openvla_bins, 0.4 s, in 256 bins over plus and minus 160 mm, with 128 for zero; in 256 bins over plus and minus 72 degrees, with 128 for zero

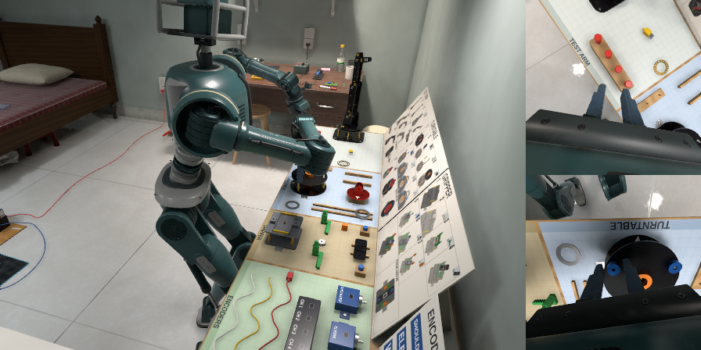R 137 5 1427, -3 87 49, 8 -48 87, 33. L 183 -229 1667, 37 70 61, 46 44 -77, 27. Base. Camera 1547, 2 -87 -49

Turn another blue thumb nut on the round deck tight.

128 128 128 130 61 91 76 128 128 128 128 128 128 62 128 128 128
